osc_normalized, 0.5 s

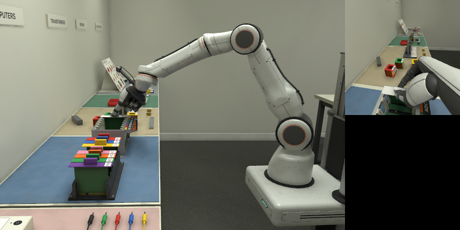R 714 -420 136, 59 -10 -80, -15 -99 1, 0, tips 24 52 177, 24 77 178, 9 64 89, -14 62 79, -32 59 72. Camera 566 961 492, -8 -96 -26, -100 8 2

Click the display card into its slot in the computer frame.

[0.010, -0.006, 0.084, 0.000, 0.000, 0.000, 1.00, 0.000, 0.000, 0.000, 0.000, 0.000, 0.000, 0.000, 0.000, 0.000, 0.000, 0.000, 0.000, 0.000, 0.000, 0.000]
